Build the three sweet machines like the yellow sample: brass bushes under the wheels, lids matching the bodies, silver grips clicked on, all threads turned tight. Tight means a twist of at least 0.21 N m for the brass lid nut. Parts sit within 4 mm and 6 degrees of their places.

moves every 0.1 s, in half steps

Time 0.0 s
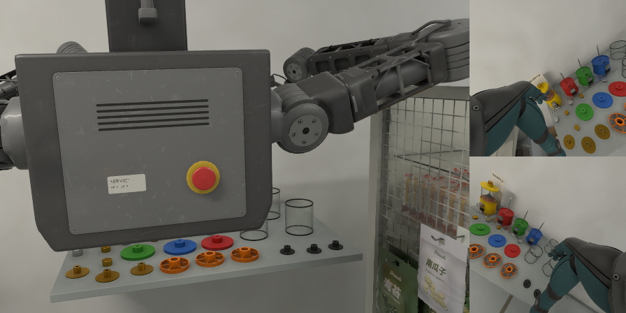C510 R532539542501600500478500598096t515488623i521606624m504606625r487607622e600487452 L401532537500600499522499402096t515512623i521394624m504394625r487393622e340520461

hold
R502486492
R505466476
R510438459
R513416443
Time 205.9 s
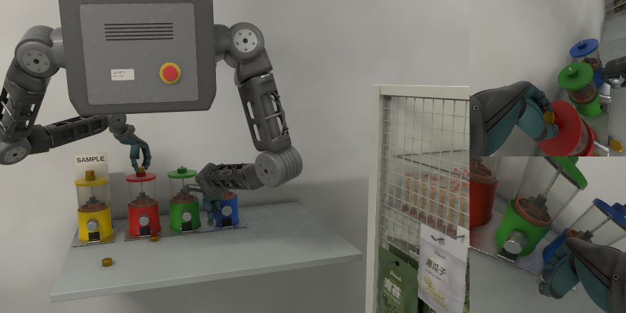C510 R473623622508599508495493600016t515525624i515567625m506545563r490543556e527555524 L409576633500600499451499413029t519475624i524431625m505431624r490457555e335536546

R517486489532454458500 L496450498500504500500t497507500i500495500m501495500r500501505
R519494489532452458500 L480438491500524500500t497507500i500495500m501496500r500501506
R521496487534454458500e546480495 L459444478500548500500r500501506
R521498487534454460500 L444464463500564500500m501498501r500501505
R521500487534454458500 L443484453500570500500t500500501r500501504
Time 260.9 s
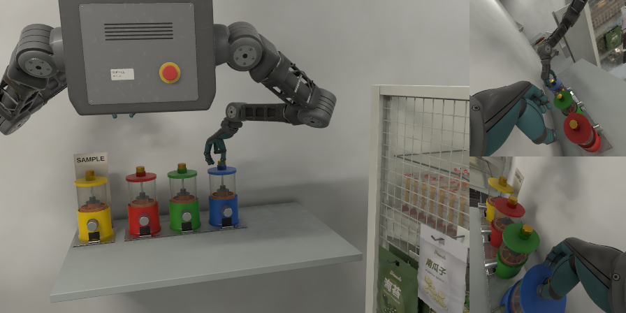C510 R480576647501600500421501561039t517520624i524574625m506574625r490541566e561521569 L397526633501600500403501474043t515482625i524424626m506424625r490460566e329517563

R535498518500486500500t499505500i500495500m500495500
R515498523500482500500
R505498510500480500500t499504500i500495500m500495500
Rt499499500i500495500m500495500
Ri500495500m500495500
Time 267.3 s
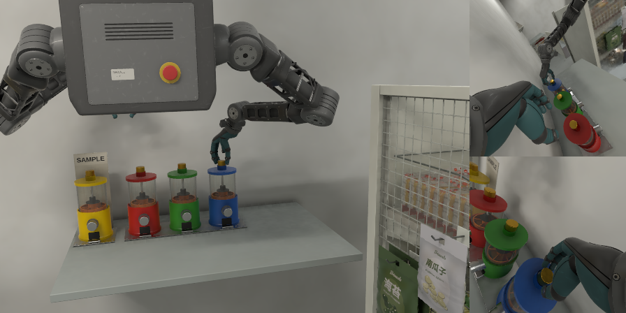C510 R483575650501600500436501577034t508522623i526569625m506573625r490542557e563520568 L397526633501600500403501474043t515482625i524424626m506424625r490460566e329517563

R500500500500440500500t507501501i498501500m500495500
R500500500500450500500t504502500i498500500m500495500
R500500500500470500500t501499500m500495500
R500500500m500495500
Rm500495500
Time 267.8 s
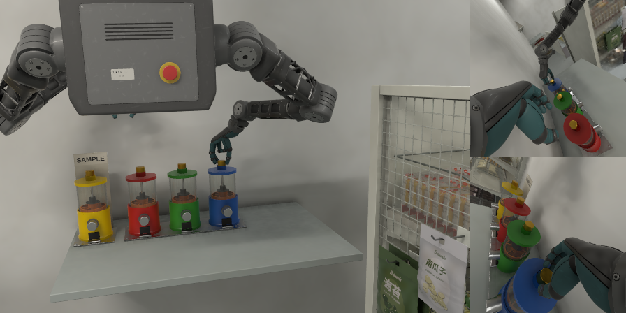C510 R483575650501600500413501550032t515522624i524572625m506566626r490540566e562518571 L397526633501600500403500474043t515482625i524424626m506424625r490460566e329517563

Rt500501500m500499500
Rt501514497i499494499m500494497r500500499
R502500498500506500500t502526492i499487497m500488494r500500497
R500500500500530500500t503528491i499486497m500486494
R500500500500554500500t502520494i499493498m499488495r500500497
R500498500500568500500t502520494i499493498m499486495r500500497
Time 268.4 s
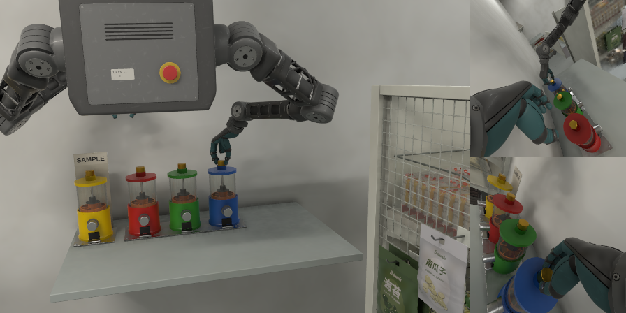C510 R484576650501600499424501565023t514527623i524566624m507565625r490540563e563518569 L397526633501600500403501474043t515482625i524424626m506424625r490460566e329517563

R500498500500568500500t503521494
R500498502502558500500t505522493i499492498r500500497
R500498502502544500500t506526491i499491497m499483493r500501497
R500498502500526500500t505523493i499492498m499485494
Rt505526491i498491497m499484493r500501498
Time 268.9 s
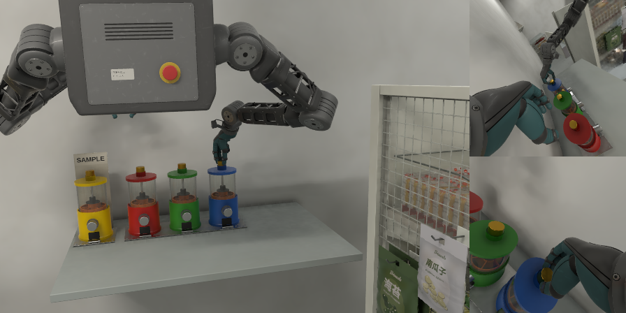C510 R484576650501600500459500591023t513527624i524565624m506565625r490541558e561523567 L397526633501600500403500474043t515482625i524424626m506424625r490460566e329517563

Rt506529489i498490497m499482492r500501498
Rt507531488i498489497
Rr500501499
R500498502500510500500r500502499
R500498502500526500500
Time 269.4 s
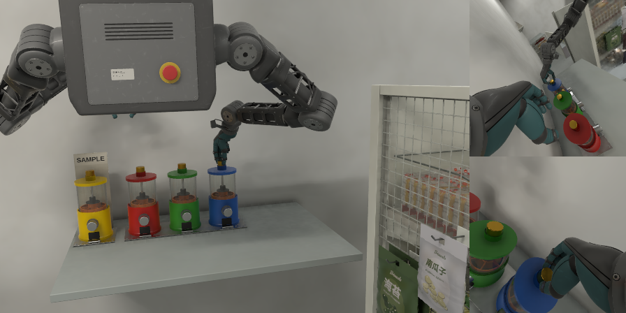C510 R484576650501600500462501592023t514527624i523565625m506565625r490543556e561523567 L397526633501600500403500474043t515482625i524424626m506424625r490460566e329517563

R500498500500538500500
R500498500502542500500
R500498502502542500500
R502498502500542500500
R502498502500542500500
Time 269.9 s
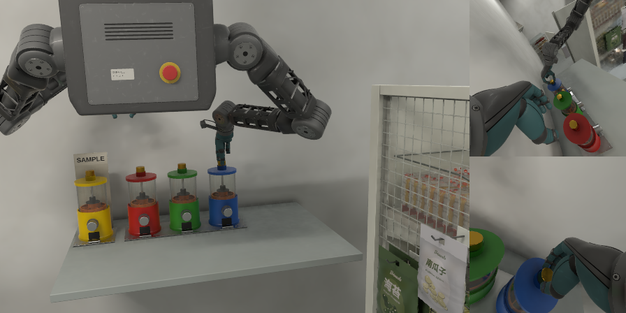C510 R483576650500600500494500600023t512527624i523565625m506565625r490544555e555530566 L397526633501600500403500474043t515482625i524424626m506424625r490460566e329517563

R502498500500544500500
R502498500500536500500t510531488
R502498500500526500500
R502500500500496500500
Rt512531488m499481491
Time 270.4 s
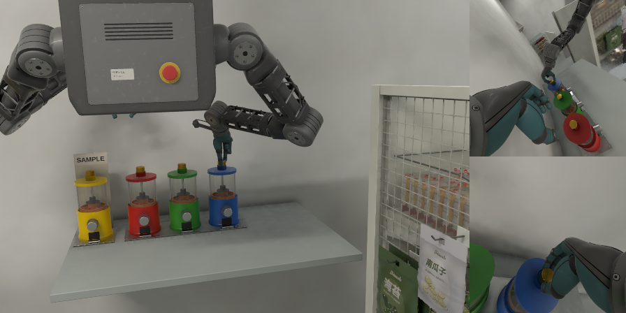C510 R483576651500600501516499599022t511527623i523564624m506566625r490544555e550534566 L397526633500600500403500474043t515482625i524424626m506424625r490460566e329517563

hold
hold
hold
Rt508524492i499492497m499486494 L507500476
Rt503508498i499497499m500495498 L517500451t500505500i500495500m500494500
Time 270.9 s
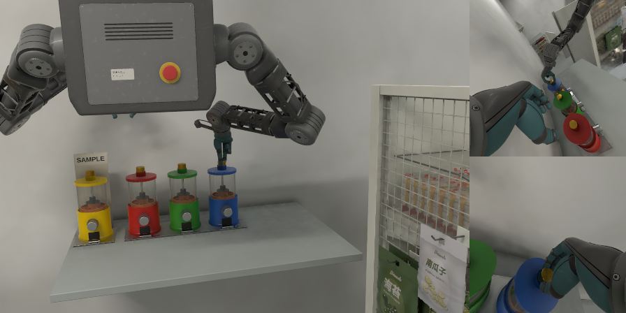C510 R483576651500600501512499599023t513527624i523564624m506565625r490544555e551533566 L397526632501600500403500474043t515482625i524424626m506424625r490460566e329517562

Rt500499500i500501500m500501500 L536496426t500514500i500486500m500486500
R500494500t500497500i500503500m500503500 L557492417
R500474500t500495500i500505500m500505500 L571490410
R500448496t501497500m500503500r500499502 L575490408
R505424478t501492500i500509501m500508500r500498504 L577488408
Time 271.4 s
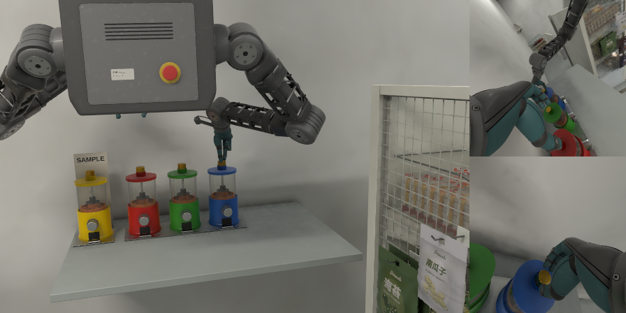C510 R483571650500600501513500599033t513522624i523569625m506570625r490543556e552532567 L411524611500600500403500474070t515496625i524411626m506411625r490460566e327521557

R510410459t502482500i500520501m500519500r500497506 L577488408
R513408443r500498506 L575488412
R513414441r500499505e534470496 L567488418
R511434451r500500504 L552490437
R508452466t501499501r500500503 L536494456
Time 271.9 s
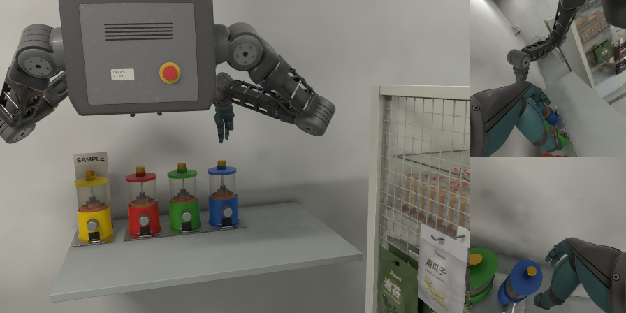C510 R486550638500600501513499599069t514505624i524589626m506589625r490540564e559526566 L428521589500600500403500474071t515496625i524411626m506411625r490460566e333523561

R503476482 L519498479
hold
hold
hold
L500500500
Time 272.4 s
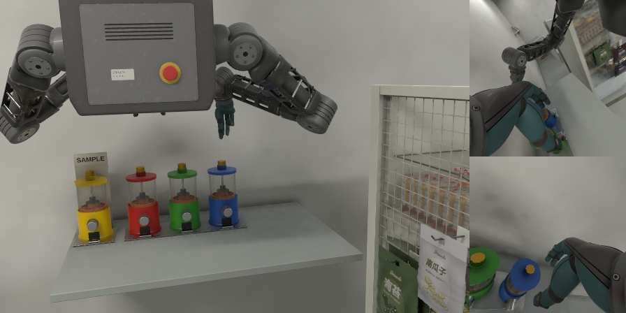C510 R487547636500600500513500599070t515504625i524589626m506589625r490540566e560525566 L430521587500600500403500474071t515496625i524411626m506411625r490460566e335524563

hold
hold
hold
hold
hold
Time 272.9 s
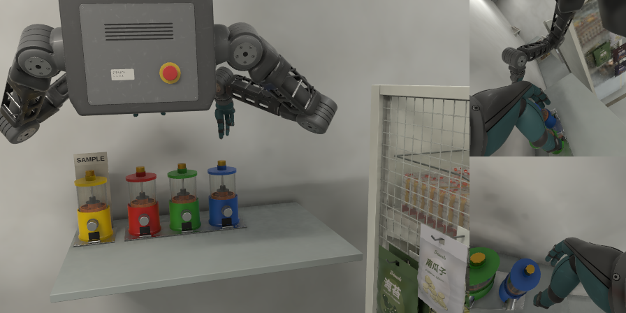C510 R487547636500600500513500599070t515504625i524589626m506589625r490540566e560525566 L430521587500600500403500474071t515496625i524411626m506411625r490460566e335524563

done
